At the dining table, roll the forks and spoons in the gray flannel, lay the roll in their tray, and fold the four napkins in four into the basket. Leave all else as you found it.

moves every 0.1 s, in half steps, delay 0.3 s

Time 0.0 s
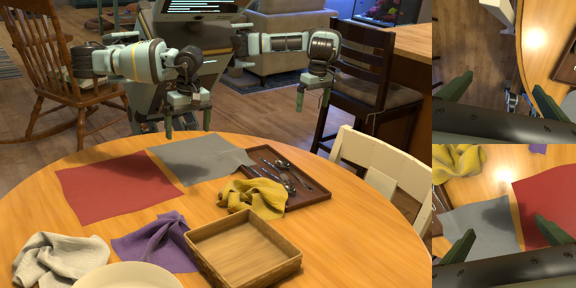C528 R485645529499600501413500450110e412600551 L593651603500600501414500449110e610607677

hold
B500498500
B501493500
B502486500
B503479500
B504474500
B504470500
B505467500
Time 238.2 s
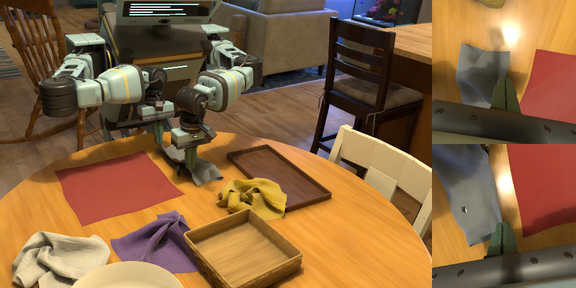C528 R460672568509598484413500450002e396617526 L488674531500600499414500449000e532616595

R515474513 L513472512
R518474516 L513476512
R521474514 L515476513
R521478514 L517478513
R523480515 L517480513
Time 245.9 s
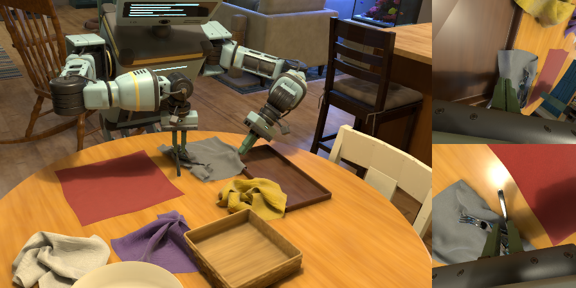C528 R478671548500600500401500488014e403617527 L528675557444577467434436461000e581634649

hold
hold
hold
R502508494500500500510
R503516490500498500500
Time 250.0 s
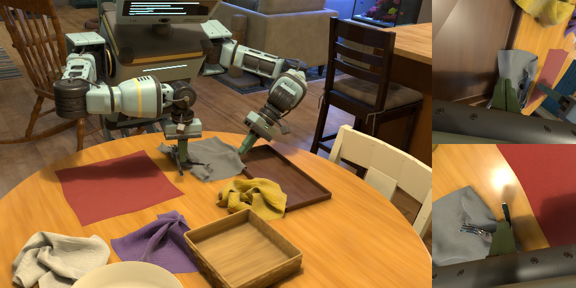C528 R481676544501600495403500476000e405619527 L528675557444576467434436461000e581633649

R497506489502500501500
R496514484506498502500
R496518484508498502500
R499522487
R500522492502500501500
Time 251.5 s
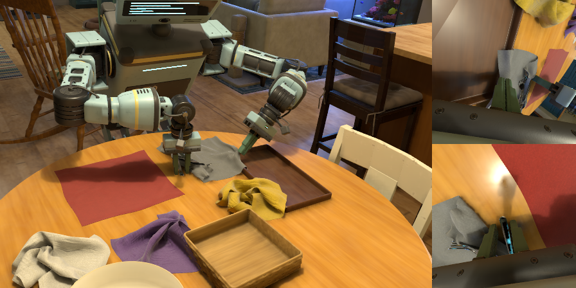C528 R480685540500600499403500475024e404624527 L528674557444576467434436461000e581633649

R500500500500500500496
hold
R500500500500500500496
hold
R500500500500500500497
hold
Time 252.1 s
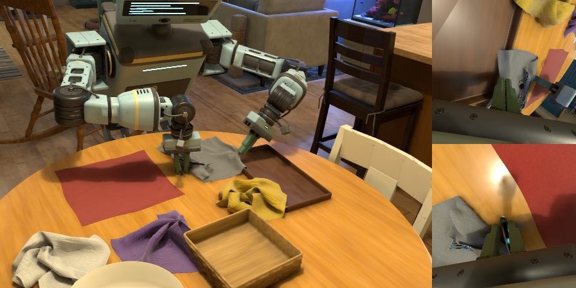C528 R480685540500600500403500475016e404624527 L528675557444576467434436461000e581633649

R500500500500500500497
hold
R500500500500500500497
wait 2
R500492500494500498500
R500484500488498497500
R502478501485498496500
R502476501483498495500
R508476502483494495500
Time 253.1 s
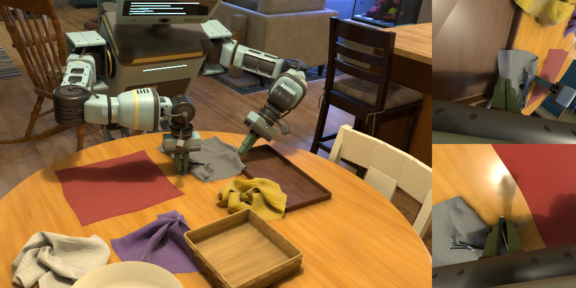C528 R480684540500600499403500475012e404624527 L528675557444576467434436461000e581633649

R512480503485488496500
R517484507487484496500e512480501
R521488508488482497500
R522492510493480496500
R522496510497480497500
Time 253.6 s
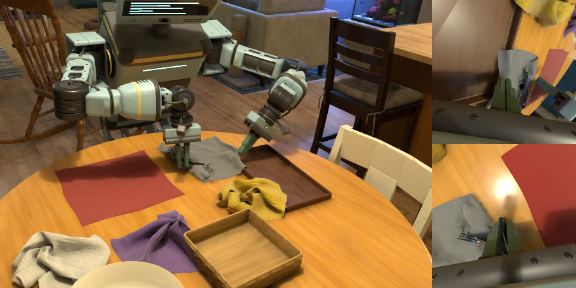C528 R482678541505599484405500470012e405620527 L528675557444576467434436461000e581633649

R521498512498478499500
R521498512498478499500
R521500512498478499500
R521500512500478500500
R523502515502478501500
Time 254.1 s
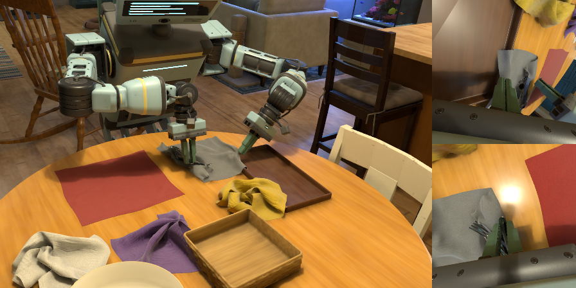C528 R487676543511597480412500453012e409617528 L528674557444577467434436461000e581633649

R523502515504480501500
R521504514503480503500
R517506513503480503500
R510510509505486505500
R505512504508494508500
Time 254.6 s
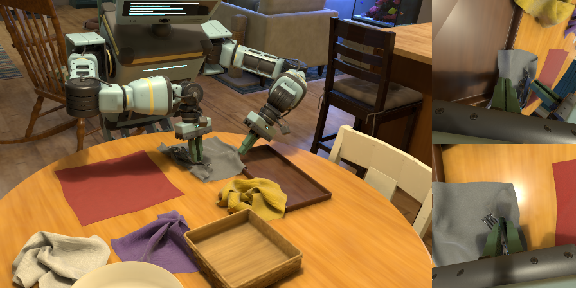C528 R493677547515597483423500436012e413618528 L528675557444576467434436461000e581633649

R504512501508496508500e512500503
R502510501507498506500
R500506500
hold
hold
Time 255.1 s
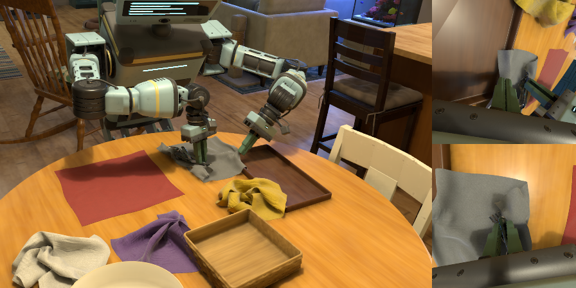C528 R496679549511599490431500428012e417619529 L528675557444577467434436461000e581633649

hold
R502502501
R506502502
R508502502501500502500
R506502502
R505502504
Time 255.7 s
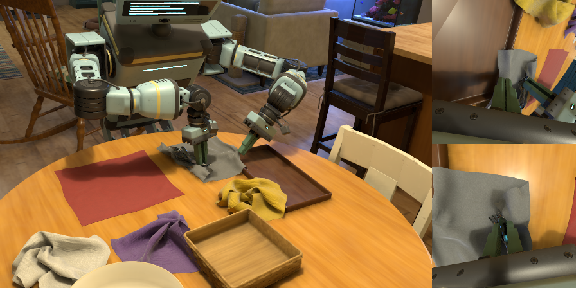C528 R496680549509599491431500428012e417620530 L528675557444576467434436461000e581633649

hold
R502500501
hold
hold
hold
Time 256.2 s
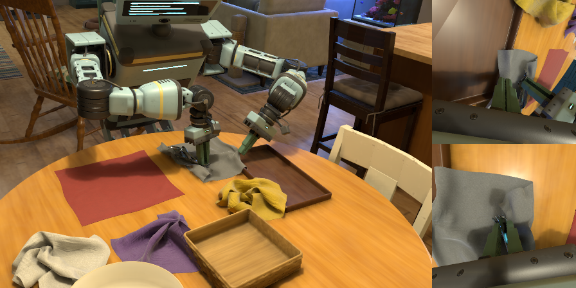C528 R498680550508599492431500428012e419620530 L528675557444576467434436461000e581633649

hold
R500500500502500501508
hold
R500500500500500500500
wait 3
R498486499
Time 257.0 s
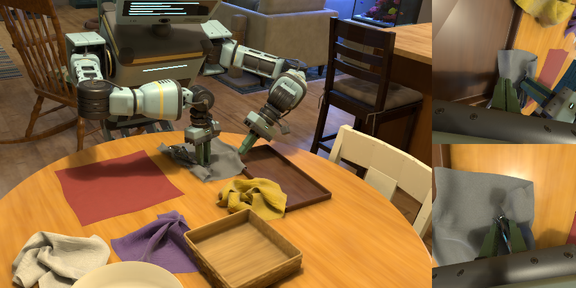C528 R498680550508599493431500428020e420620530 L528675557444576467434436461000e581633649

R495470503
R484462506501504502500
R468462510505508504500
R454470514505510504500
R447480518503510503500
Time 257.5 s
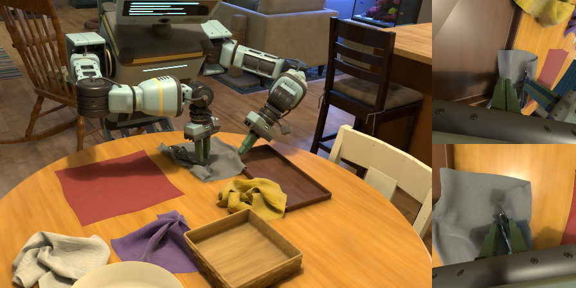C528 R497676550508599492430500428020e419619530 L528675557444576467434436461000e581633649

R444490522503510505500e463488492
R445494526505510505500e463490492
R450498530505510504500e470494496
R453502533505510504500
R462504531505510504500
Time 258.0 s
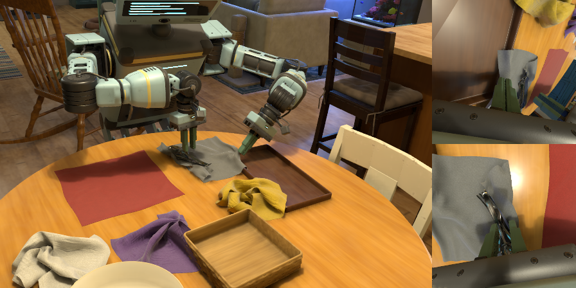C528 R484670554504600495424500435020e411615528 L528675557444576467434436461000e581633649

R467508528505508505500
R478504521503506503500
R485504517
R491502510502502501500
hold
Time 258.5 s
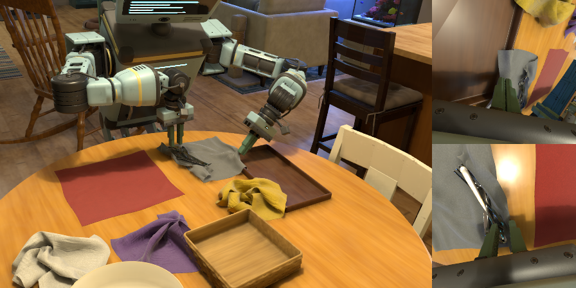C528 R473671562501600499419500441020e405615527 L528675557444576467434436461000e581633649

hold
hold
hold
R495502511500500500497
R487504523
R481506532500498500500
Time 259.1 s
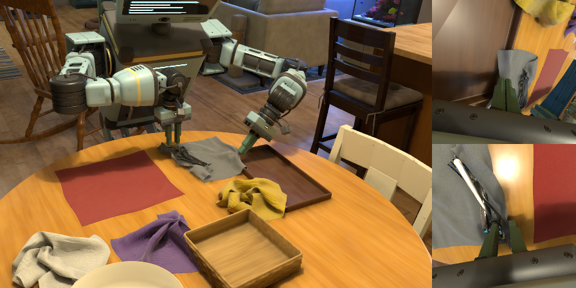C528 R472671564500600500418500443020e403615527 L528675557444576467434436461000e581633649

R477510537
R477516539500498500500
R477518539
R477522537e506506500
R480524534
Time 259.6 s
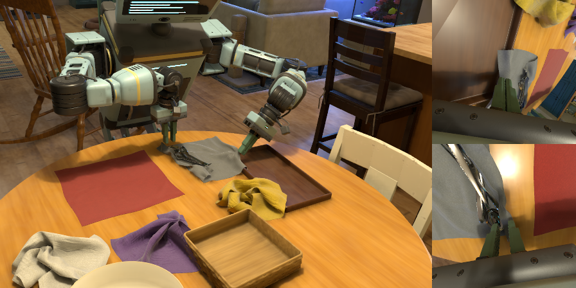C528 R467673571500600500419500442017e404616527 L528674557444576467434436461000e581633649

R487528523
R494528513
R498526506
R499520502
R500510500500498500500
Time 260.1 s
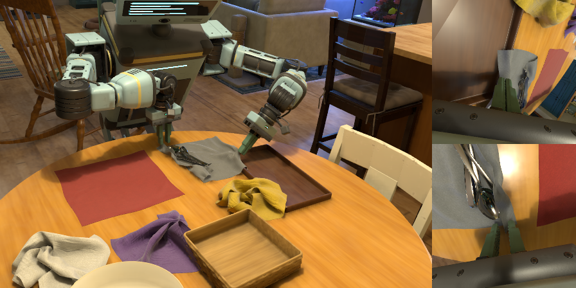C528 R463679579500600500419500442017e405619527 L528674557444576467434436461000e581633649

hold
hold
R500500500500500500496
hold
R500500500500500500496
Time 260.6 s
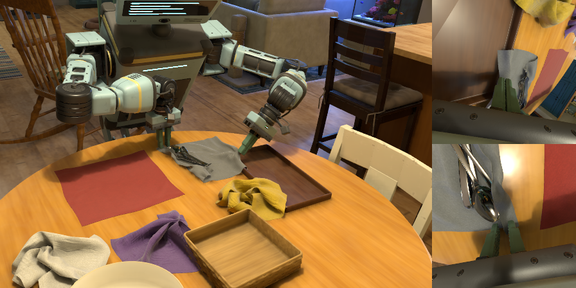C528 R462683580500600500419500441017e406622527 L528674557444576467434436461000e581633649

hold
R500500500500500500497
hold
R500500500500500500497
hold
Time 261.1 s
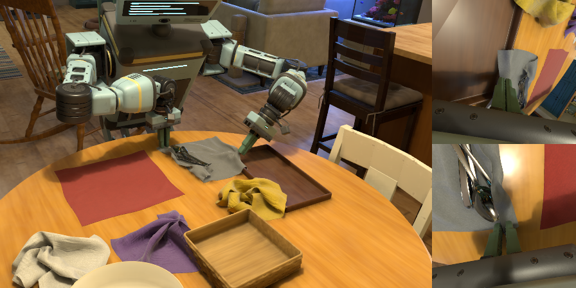C528 R462683580500600500419500441003e406622527 L528675557444576467434436461000e581633649

hold
R500502500500500500506
hold
R500500500
hold
hold
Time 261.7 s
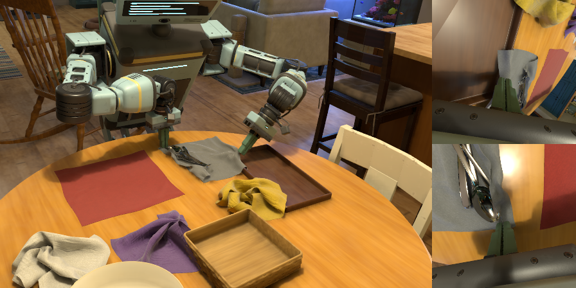C528 R462683580500600500419500441002e406622527 L528675557444576467434436461000e581633649

hold
R500494500
R502486501
R504478501
R505474504
R509476505500502500500
R514480508500504500500
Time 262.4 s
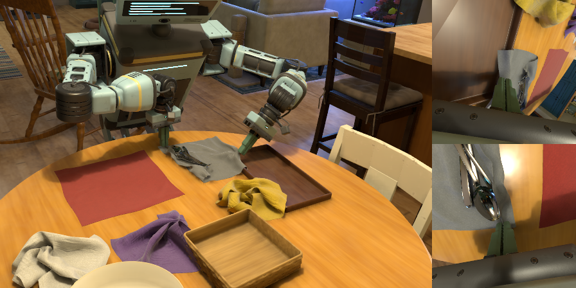C528 R463681580500600500419500441002e406621527 L528675557444576467434436461000e581633649

R518486511500506500500
R521490512500506500500
R523494513500506500500
R525496513500506500500
R523500513500506500500
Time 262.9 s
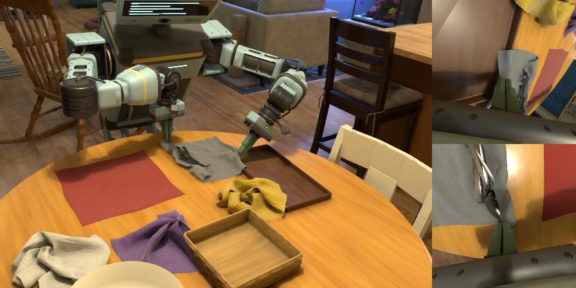C528 R466676582500600500418500443002e410618528 L528675557444576467434436461000e581633649

R521502512500506500500
R520506512
R518506509500504500500
R513506506e512498503
R509506505501504498500e506496502
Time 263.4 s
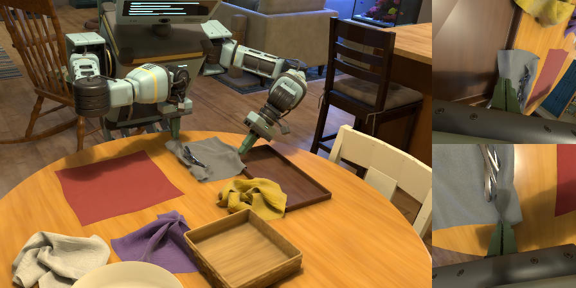C528 R472675586500600500415500448002e418618530 L528675557444577467434436461000e581633649

R505504504501502498500
hold
hold
hold
R501504502
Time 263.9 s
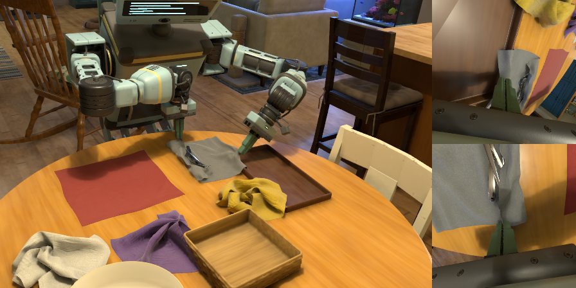C528 R475677587500600500413501450002e421618531 L528675557444576467434436461000e581633649

R503508505
R504512507
R506512508
R504510507
R503508505
hold
